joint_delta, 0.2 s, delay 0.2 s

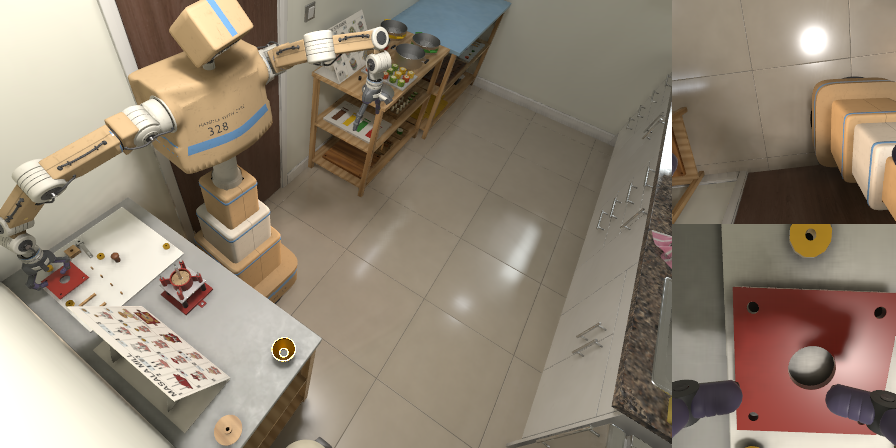R joints -20 89 -99 63 31 22 8, -67 -711 56, 0 -1 -100, -8 100 -1, 45, tips 0 -31 130, 0 30 131. L joints 126 -12 104 91 84 34 -76, 385 414 402, 0 0 -100, 0 -100 0, 126, tips 0 75 146, 0 -74 147. Torso joints 642. Base. Camera 991 -656 1305, -32 52 -79, 77 63 10

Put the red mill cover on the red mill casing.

R499535499586494462469499t500500500i500500500 L501499500501500500500500
